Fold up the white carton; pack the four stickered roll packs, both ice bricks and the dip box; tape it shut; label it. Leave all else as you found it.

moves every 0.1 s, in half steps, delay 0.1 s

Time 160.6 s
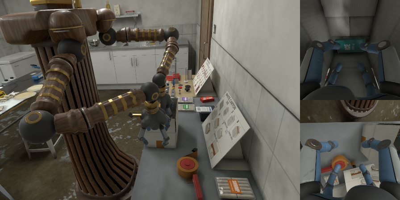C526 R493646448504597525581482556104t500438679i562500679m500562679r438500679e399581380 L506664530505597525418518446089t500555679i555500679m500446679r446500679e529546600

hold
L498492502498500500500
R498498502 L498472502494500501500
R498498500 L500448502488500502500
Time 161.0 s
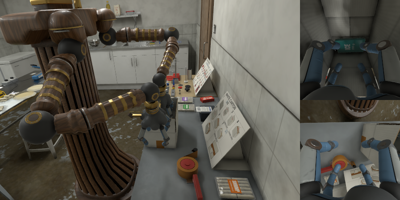C526 R493647448504597526581482556104t500438679i562500679m500562679r438500679e399581380 L506663530505597524418517446090t500555679i555500679m500445679r445500679e529546600

R498498500e504500501 L499420504479500503500e499454566
L499400506475500505500e495442584
L497392506473500507500e488446589
L500402516477506507500t500504500i504500500m500496500r496500500e484454595
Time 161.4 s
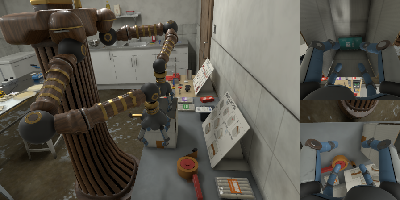C526 R493647448504597526581482556104t500438679i562500679m500562679r438500679e399581380 L506644530502600508417506444090t500555679i555500679m500445679r445500679e529536615

L511432552487532504500t500510500i509500500m500490500r490500500e477458596
L519462587496554501500t500514500i514500500m500485500r485500500e470464603
L521486604500562502500t500516500i517500500m500483500r483500500e464474602
L522500606502562502500t500517500i518500500m500482500r482500500e461480598
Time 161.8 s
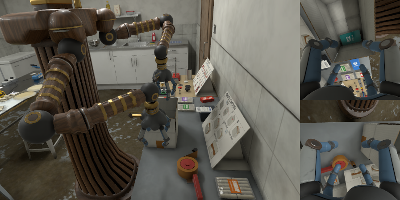C526 R493646447504597526581482556104t500438679i562500679m500562679r438500679e398580380 L509631543501600499405500470113t500567679i566500679m500434679r434500679e523525637

R498498502 L522504606502562500500t500517500i518500500m500482500r482500500e456482593
L520502606500562500500t500514500i514500500m500486500r486500500e450478590
L520504606502562500500t500508500e448478586
L522504606502562500500e443478583
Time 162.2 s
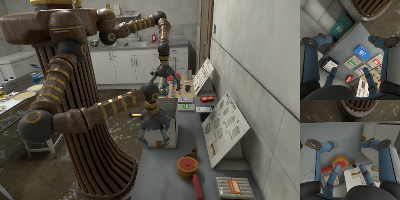C526 R493646447504597526581482556104t500438679i562500679m500562679r438500679e398581380 L514632566500600499402500519154t500587679i586500679m500414679r414500679e512520660

L522504606500562500500e438478577
L520516597500556500500e445490563
L514560575502540498500e475528537
L509600552502528500500e500562516
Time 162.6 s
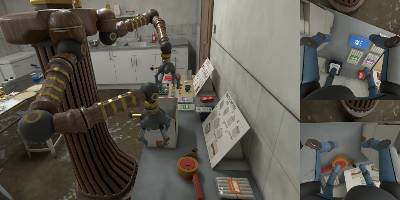C526 R493646448504597525581482556104t500438679i562500679m500562679r438500679e398580380 L519636588500600499420500559157t500589679i588500679m500412679r412500679e499516677

L508614543502522500500e504572513
L509614541500520498500e503572508
L507612541500522498500e501570508
Re506500501 L505596539500520498500e502560502
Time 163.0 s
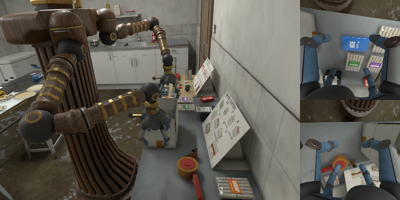C526 R493647448504597525581482556104t500438679i562500679m500562679r438500679e398580380 L521662598499600500432500573157t500589679i588500679m500412679r412500679e498531681

L501554522
hold
hold
hold
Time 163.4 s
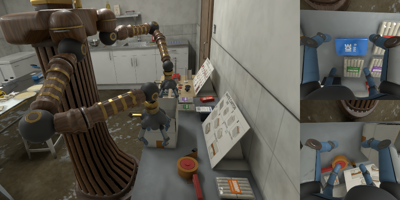C526 R493646448504597525581482556104t500438679i562500679m500562679r438500679e398580380 L522672602500600499437500578157t500589679i588500679m500412679r412500679e498539682

hold
L495534507t500498500i499500500
L492570513500498500500m500501500r501500500
L490574513
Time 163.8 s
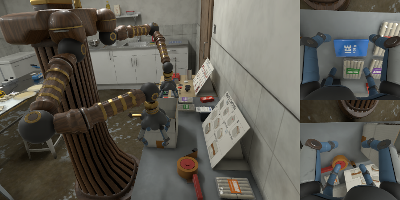C526 R493646447504597525581482556104t500438679i562500679m500562679r438500679e398580380 L521677602499600500437500577156t500588679i588500679m500412679r412500679e498541682

L493562509e481576510
L496552503e481570508
L496544501t500498500i497500500m500502500r501500500e492550497
L498524500t500493500i492500500m500508500r507500500
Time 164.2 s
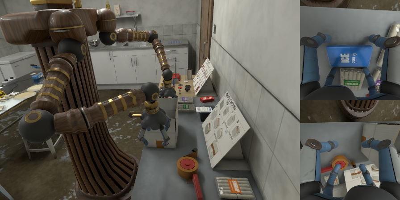C526 R493646448504597525581482556104t500438679i562500679m500562679r438500679e398580380 L521691604499600500436500577155t500587679i587500679m500413679r413500679e494556683

Lt500489500i488500500m500511500r511500500
Lt500491500i488500500m500512500r512500500
Lt500494500i488500500m500499500r512500500
Lt500496500i488500500m500496500r512500500
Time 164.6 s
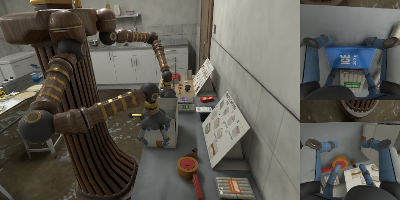C526 R493646447504597525581482556104t500438679i562500679m500562679r438500679e398580380 L521692604500600500436500577134t500576679i576500679m500422679r421500679e494559683

Lt500496500i488500500r499500500
L498504502t500495500i488500500r497500500
Lt500491500i501499500
Lt500489500
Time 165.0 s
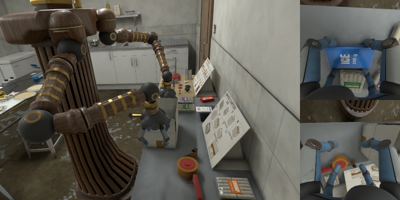C526 R493646448504597525581482556104t500438679i562500679m500562679r438500679e398580380 L520692603500600500436500577133t500570679i567501679m500418679r423500678e494559683

Lt500496499i490499499m500510500r511500500
Lt500486497i470500494m500531498r531500496
Lt500474493i455500486m500548492r549501489
Lt500470492i457498485m501547490r551502487
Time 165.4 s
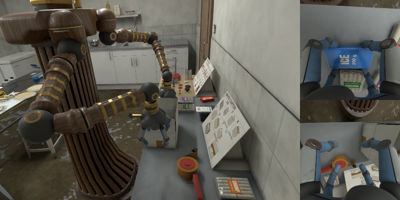C526 R493646448504597525581482556104t500438679i562500679m500562679r438500679e398580380 L521692604500600500436501577120t500565678i560503678m498425679r427497678e494559683

Lt500471492i462492487m505542491r544508489
Lt500472492i466486488m510535493r539517490
L498500502t500477494i470481490m514529495r535523491
L498494502t500480495i474479492m516524496r531526492
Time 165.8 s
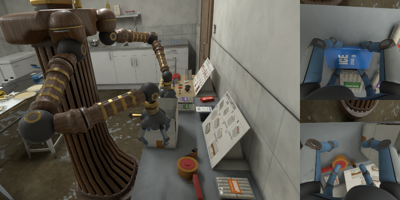C526 R493646448504597525581482556104t500438679i562500679m500562679r438500679e398580380 L521693604500600500436501577106t500561678i553511676m491435678r436487677e494559683

L498484502t500482496i476478493m517521497r529529493
L500466500t500483496i478477493m518520497r527531493
L498448500t500484496i478475493m519518497r526530493
L498424500i478474493m520518497r525529494e501444508
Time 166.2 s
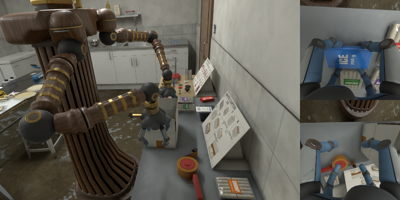C526 R493646448504597525581482556104t500438679i562500679m500562679r438500679e398580380 L521688604500600500436500577108t500561678i554510677m491434678r435488678e494557684

L498406502i478473492m522518496e501426508
L498398500e497422510
Re508500501 L499398496500496500500m524519496e495428507
L495398477500476500500m525519496e500440498
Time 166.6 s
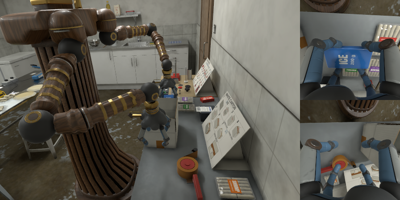C526 R493646448504597525581482556104t500438679i562500679m500562679r438500679e398581380 L521667604500600500436500577108t500561678i554509677m491434679r435488678e493542687

L490398456500456502500e510456487
L487398446500448502500t499484496m526519495e514466482
L488402440500446500500e521466475
L486416425500446500500e538474459
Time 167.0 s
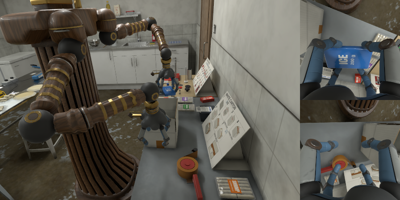C526 R493646448504597525581482556104t500438679i562500679m500562679r438500679e398580380 L519644594500600500414500551108t500561678i554509677m492434679r435488678e493530686

L481432411500446500500e552488442
L479460398500448500500e564506428
L476482390498448502500e570520410
L477494386498446500500e571530402
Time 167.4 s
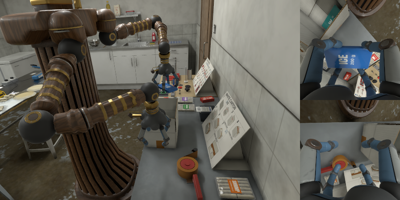C526 R493646448504597525581482556104t500438679i562500679m500562679r438500679e398581380 L515632573500600500401500512108t500561678i554509677m492434679r435488678e504527674

L474500388498446500500e564538395
L474504390498448500500e557536388
L474502388498448500500e551530388
L476500388498446500500e543532387
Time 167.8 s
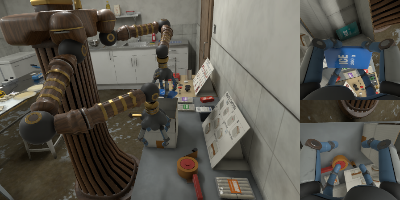C526 R493646447504597525581482556104t500438679i562500679m500562679r438500679e399581380 L510633547500600501405500470108t500561678i554509677m492434679r435488678e519534650

L475502398498450500500e532530391
L484500439498470500500
L494498483
hold
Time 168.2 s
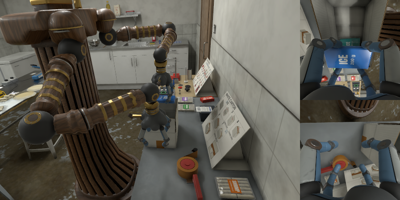C526 R493647447504597526581482556104t500438679i562500679m500562679r438500679e398580380 L506633529500600501418500443108t500561678i554509677m492434679r435488678e526539629

hold
hold
hold
L494536501500496498500
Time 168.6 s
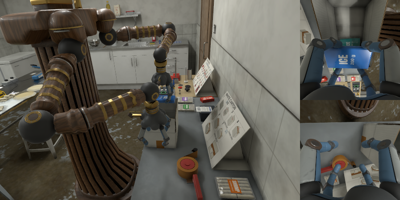C526 R493646448504597525581482556104t500438679i562500679m500562679r438500679e398580380 L507633530500600500417500444108t500561678i554509677m492434679r435488678e526539629

L490576503500492498500t499484496i479473493m526520495r526530493
L491598505t499484496e499562490
L495608505t499484496e497562490
L497612504t499484496e494570485
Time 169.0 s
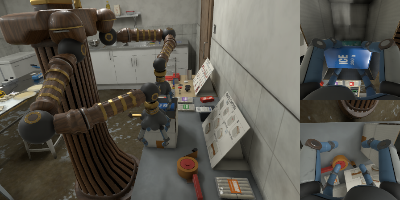C526 R493646447504597525581482556104t500438679i562500679m500562679r438500679e398580380 L505651530500600500419500441108t500561678i554509677m492434679r435488678e526549627

L497610504t499484496e492568485
L497604504t499484496e490564487
L498594502498500500500t499484496e489558491
L498572502t498484496e491544493
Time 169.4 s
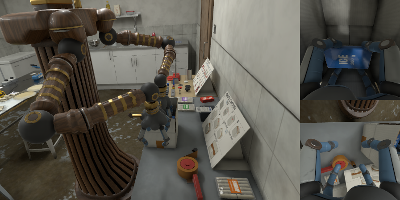C526 R493646447504597525581482556104t500438679i562500679m500562679r438500679e398580380 L505676530500600500419500441108t500561678i554509677m492434679r435488678e525564624

L497548504t499488497i482482495m517516497r521521496
L497522504t500496499i494496499m504505499r507504499
Lt500501500i501500500m500499500r499500500
Lt500501500m501498500
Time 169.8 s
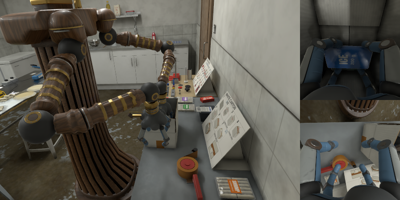C526 R493646447504597525581482556104t500438679i562500679m500562679r438500679e398580380 L505685530500600500420500441109t500562678i554511677m491433678r434487678e523571623

Lt500502500i502498500m501498500r498502500
Lt500502500i503498500m501497500r498502500
Lt500505500i508496501m503494501r494504501
Lt500513500i521495501m505488500r488505500
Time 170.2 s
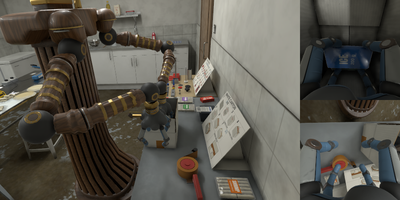C526 R493647447504597525581482556104t500438679i562500679m500562679r438500679e398580380 L505685530500600500419500441115t500565678i557510677m491430678r432487678e523571623

Lt500515500i525492501m507486500r482506500
Lt500511501i516493501m505492500r489509501
Lm503498500r498508500
Lm502502500r503505500
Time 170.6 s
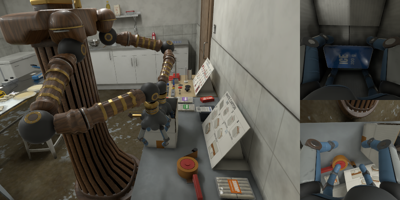C526 R493647447504597525581482556104t500438679i562500679m500562679r438500679e398580380 L505685530500600500420500441143t500580679i580501679m498418679r416496679e523571623

hold
hold
L500498500502500500500t500497500i497499500m500503500r504501500
L503494496512504498500t500496500i494499500m500506500r507501501
L505488493523508495500t500489500i483500500m500517500r518501500
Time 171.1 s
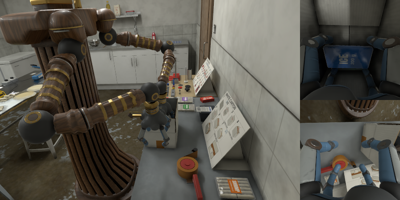C526 R493646447504597525581482556104t500438679i562500679m500562679r438500679e398580380 L505685530500600500420500441141t500580679i580500679m500420679r419499678e523571622

L501486490527506495500t500479498i469500497m500531497r531500497
L499490494525502495500t500475496i465500493m500535493r536500493e508484420
L497492504521500495500t500469493i457497488m502543488r542502488
L500492514517500496500i460494488m506539488r539506489
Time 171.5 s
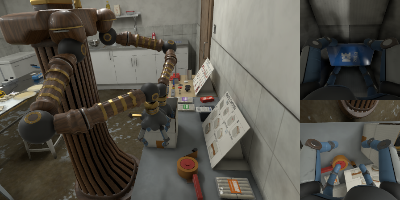C526 R493647447504597525581482556104t500438679i562500679m500562679r438500679e398580380 L506683528503598518417513445116t500570679i566504679m496434679r434496678e526568607

L503496521510500497500i465494490m510531491
L503498523508500497500m515527491r528516491
L501496520508500499500i466492490m516527491r528518491
L502496518506500499500m517527491r528519491
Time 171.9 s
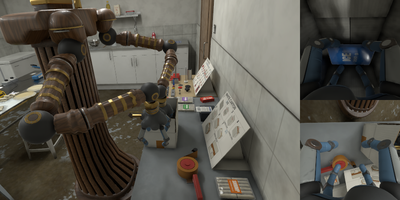C526 R493646448504597525581482556104t500438679i562500679m500562679r438500679e399580380 L507682532505596528418520446100t500564678i560506677m489445677r444488677e526566602

L500498512
L497496506i466490490m519527491r528521491
L496476497m519526491r527522491
L496452487t500476494i465489489m520526491r527523491e506472489
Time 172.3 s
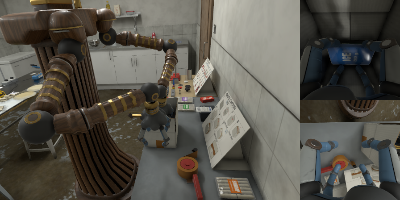C526 R493647447504597526581482556104t500438679i562500679m500562679r438500679e398580380 L507682535505595530418522447100t500564678i560507677m489445677r444488677e526566603

L495426479e508456483
L493406475498500500500t500475494i464488489m522526491r527525491e509448491
L496386485486500502500m523525492r526526491e509440538
L498372500473500507500i464487489r526527491e506434590
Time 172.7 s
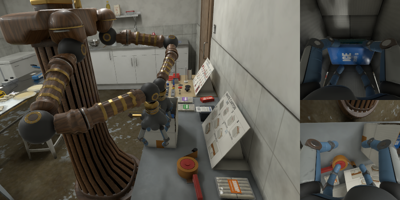C526 R493647447504597526581482556104t500438679i562500679m500562679r438500679e398580380 L506667530506595530418522447100t500564678i560507677m489445677r444488677e528557601

L501366510469500508500m524525492r526528491e498440607
L506372515469498506500t500481496i471495492m516521494r521520494e490448610
L532404536475496505500t500493499i490496499m504506499r507504499e480458618
L562440565483492504500t500501500i501500500m500499500r499500500e472472623
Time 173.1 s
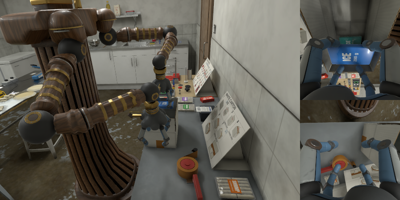C526 R493646448504597526581482556104t500438679i562500679m500562679r438500679e398581380 L507638530502600507418506444100t500565678i560507677m489445677r444488677e527543624

L582474583492490503500t500501500m500498500r499500500e465484614
L591496593498490502500t500502500i502500500m501498500r498501500e465494596
Re504498499 L594504597502488500500t500502500i502499500m501497500r498501500e465496582
L592506597502488500500t500504501i506497501m505490501r490506501e466498572
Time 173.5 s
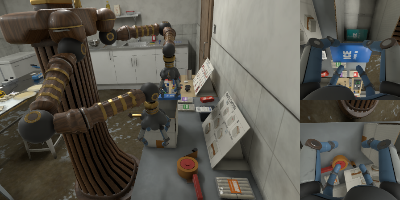C526 R493646448504597526581482556104t500438679i562500679m500562679r438500679e398580381 L523631547500600499421500438103t500566678i561507677m489443677r442488677e520538649

Re504508501 L590506595500490500500t500502501i506495501m508490501r490509501e465498564
L592508595500490498500i505495501m508492501r492509501e469500552
L592514595500488498500m506496500e472506545
L589518592500490498500m503498500r499503500e477512535
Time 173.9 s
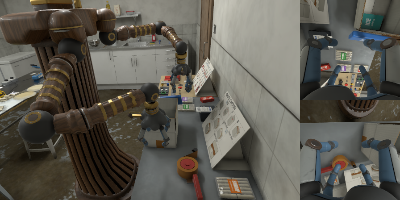C526 R493647448504597526581482556104t500438679i562500679m500562679r438500679e398581381 L545633568500600500427499432116t500569679i567502678m496433679r433496679e511538664

L585532590502490498500i501499500e482518526
L582542585502490498500m501500500e490524513
L578546579500492498500e495530505
L576550579500492498500e496536503
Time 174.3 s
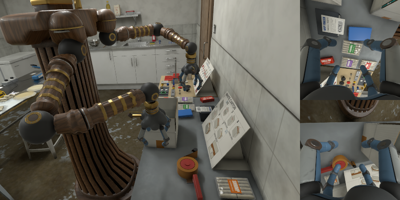C526 R493646448504597525581482556104t500438679i562500679m500562679r438500679e398581380 L564640588499600500432499426118t500569679i568500679m499432679r432499679e507542671

L576554579501492496500e501540496
L576554579501492496500e506538489
L576554579502492498500r500501500e509540481
L576556579502492498500e514546472
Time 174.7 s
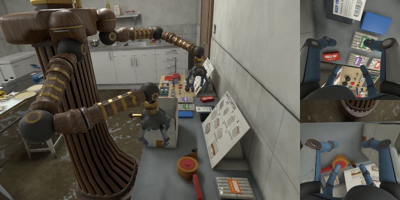C526 R493646448504597525581482556104t500438679i562500679m500562679r438500679e398581381 L582651606499600499437499422118t500569679i569500679m500432679r432499679e506549671

L577554577501492496500e519542466
L575552574501492496500
L570548568503492496500
L564546563503494496500
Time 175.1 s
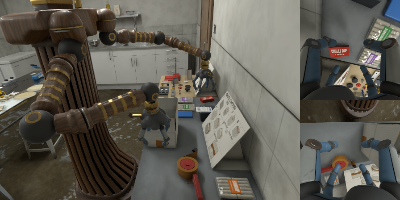C526 R493646448504597525581482556104t500438679i562500679m500562679r438500679e398581381 L599664624499600499442498419118t500569679i569500679m500432679r432500679e509559665

L547534544503496496500
L520514519
L502500500
hold
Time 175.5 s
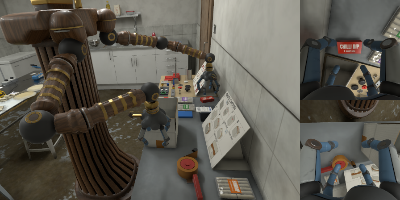C526 R493647448504597525581482556104t500438679i562500679m500562679r438500679e398581380 L610671634499600499445499417118t500569679i569500679m500432679r432500679e513566656

hold
hold
hold
L498498498
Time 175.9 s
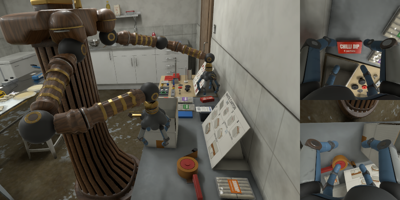C526 R493646448504597525581482556104t500438679i562500679m500562679r438500679e398581380 L609671634500600500445500417118t500569679i569500679m500432679r432500679e513566656

L498498498
hold
hold
L464492483500502500500t500503500i503500500m500497500r497500500e489488525
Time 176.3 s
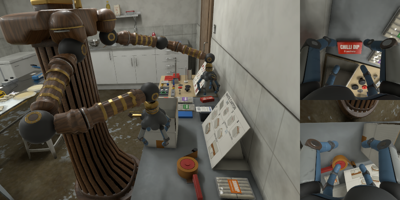C526 R493646448504597525581482556104t500438679i562500679m500562679r438500679e398581380 L610671633500600500445500417118t500569679i569500679m500432679r432500679e513566656

L430486465500504500500t500508500i508500500m500491500r491500500e470478557
L413480458498506500500t500513500i513500500m500486500r486500500e466478562
L403480453498506502500i511500500e469476554
L400482447500506502500e472476545
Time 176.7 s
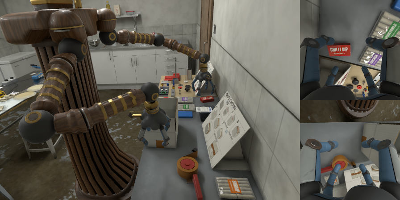C526 R493646448504597525581482556104t500438679i562500679m500562679r438500679e398581381 L595668625501600500442501419138t500579679i578500679m500421679r421500679e507561667

L399486438500508502500e477484533
L404490433498508502500e485492520
L410496430497508504500e495500505
L419502425499506504500e505504493
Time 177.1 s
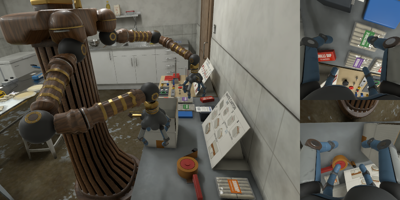C526 R493646448504597525581482556104t500438679i562500679m500562679r438500679e398581381 L573666611501600500437501422145t500582679i582500679m500418679r418500679e501556676

L426510420500506502500e512510483
L430514416498506502500e517514476
L435514415498508502500
L437516415500508502500
